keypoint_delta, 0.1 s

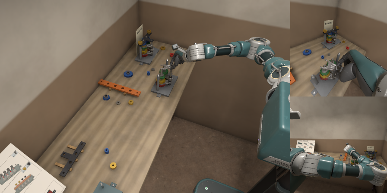R 148 764 925, -42 91 2, 2 -1 100, 7, tips 16 31 124, 16 62 125, 6 45 63, -10 43 56, -22 42 51. Base. Camera 924, 0 74 67, 100 0 0

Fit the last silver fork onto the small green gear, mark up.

R501504500499500508499500494t501514495i502485495m500500500r500500500l500500500 B500500500
